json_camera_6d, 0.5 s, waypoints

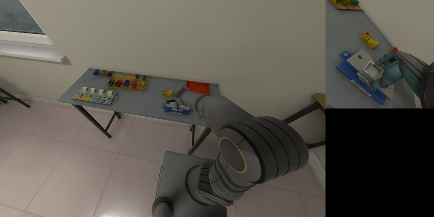R 96 -28 678, 0 59 81, 18 -79 58, 48, tips 13 5 105, 20 66 106, 5 66 105. Base. Camera 576, 0 -59 -81
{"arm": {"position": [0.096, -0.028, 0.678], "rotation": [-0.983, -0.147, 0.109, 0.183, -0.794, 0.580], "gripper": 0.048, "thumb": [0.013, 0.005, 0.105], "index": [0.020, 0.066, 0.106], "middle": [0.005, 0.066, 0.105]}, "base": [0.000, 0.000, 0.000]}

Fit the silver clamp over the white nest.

{"arm": {"position": [0.096, -0.019, 0.689], "rotation": [-0.983, -0.147, 0.109, 0.183, -0.793, 0.580], "gripper": 0.033, "thumb": [0.013, 0.015, 0.104], "index": [0.019, 0.062, 0.105], "middle": [0.005, 0.063, 0.105]}, "base": [0.000, 0.000, 0.000]}
